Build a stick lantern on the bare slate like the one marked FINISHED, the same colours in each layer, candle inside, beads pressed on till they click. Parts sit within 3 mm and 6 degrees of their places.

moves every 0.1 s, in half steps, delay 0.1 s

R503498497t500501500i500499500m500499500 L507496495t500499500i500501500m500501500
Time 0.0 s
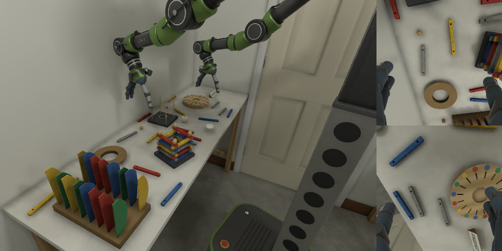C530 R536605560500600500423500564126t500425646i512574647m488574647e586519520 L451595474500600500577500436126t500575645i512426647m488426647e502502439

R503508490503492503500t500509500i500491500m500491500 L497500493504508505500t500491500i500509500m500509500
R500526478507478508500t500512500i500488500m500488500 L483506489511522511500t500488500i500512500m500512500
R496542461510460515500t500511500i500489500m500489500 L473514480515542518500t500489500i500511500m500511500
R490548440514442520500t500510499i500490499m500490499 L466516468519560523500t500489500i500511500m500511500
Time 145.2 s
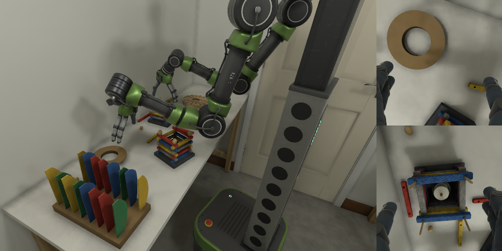C530 R472611526500600500591500460122t500430646i512569647m488569647e572581514 L442616443483598506524498597126t500575645i512426646m488426647e528589423

R477520343500504500500t500510499i500490499m500490499
R486546340t500511500i500489500m500489500
R493564341t500512500i500488500m500488500
R497578351501502502500t500512500i500488500m500488500
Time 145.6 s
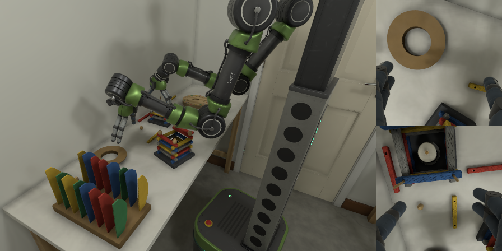C530 R468615499501600500591499458090t500446646i512553647m488553647e567578504 L442616443483598506524498597126t500575645i512426646m488426647e528589423

R498590367t500511500i500488500m500488500
R500590396498502501500t500512500i500488500m500488500
R501584430498502501500t500512500i500488500m500488500
R503566461t500512500i500488500m500488500
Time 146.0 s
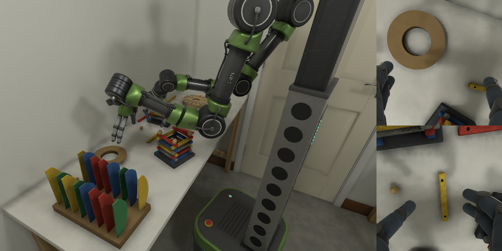C530 R467628482501600501590500457065t500458646i512540647m488540647e566577498 L442616443483598506524498597126t500575645i512426646m488426647e528589423

R504542482t500512500i500488500m500488500
Rt500512500i500488500m500488500
Rt500504499i500497499m500497499
Rt500503500i500497500m500497500
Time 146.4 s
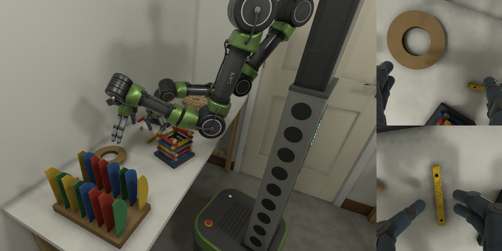C530 R467635478501600500590500457037t500473646i512526647m488526647e566576496 L442616443483598506524498597126t500575645i512426646m488426647e528589423

Rt500502500
Rt500504500i500497500m500497500
Rt500501500i500499500m500499500
Rt500506498i500495499m500495499
Rt500502500i500498500m500498500
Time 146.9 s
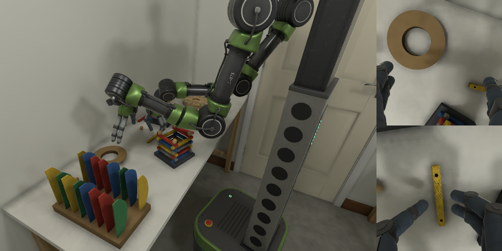C530 R467635478500600500590500457032t500475645i512525646m488525647e566576496 L442616443483598506524498597126t500575645i512426646m488426647e528589423

R499502498t500507498i500495499m500495499
R497510492t500498501i500501501m500501501
R494520489501498502500t500497501
R497528491
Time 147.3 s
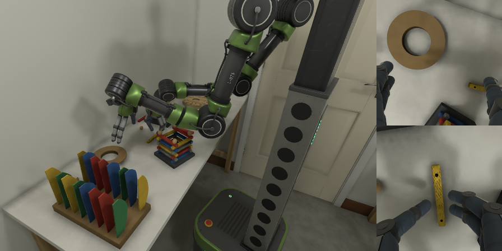C530 R467636478501600500590500457026t500479645i512522646m488522646e565575495 L442616443483598506524498597126t500575645i512426646m488426647e528589423

R498530494i500501500
R501530497
R502522499
R502514499
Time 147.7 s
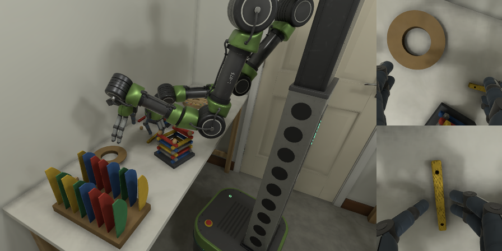C530 R466641477500600500590500457030t500476646i512523647m488523647e564575495 L442616443483598506524498597126t500575645i512426646m488426647e528589423

hold
hold
Rt500505500i500495500m500494500
hold
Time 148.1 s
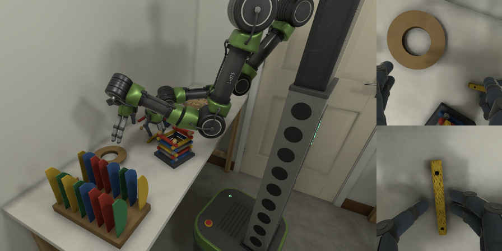C530 R466642477500600500590500457030t500476646i512523647m488523647e564575495 L442616443483598506524498597126t500575645i512426646m488426647e528589423

Rt500505500i500495500m500494500
Rt500505500i500495500m500494500
Rt500505500i500495500m500494500
Rt500505500i500495500m500494500
